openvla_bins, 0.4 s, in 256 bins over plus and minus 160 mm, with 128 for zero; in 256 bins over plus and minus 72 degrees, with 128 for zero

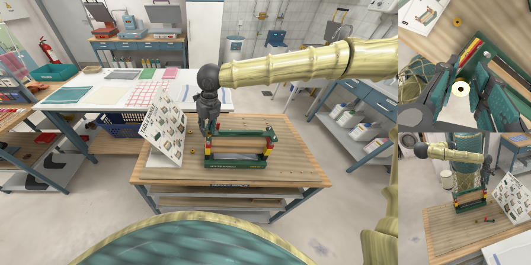R 34 -14 621, 0 69 72, 93 -26 25, 26. Base. Camera 685, 0 -70 -71

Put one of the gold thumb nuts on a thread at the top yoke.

130 129 129 128 128 128 40 128 128 128
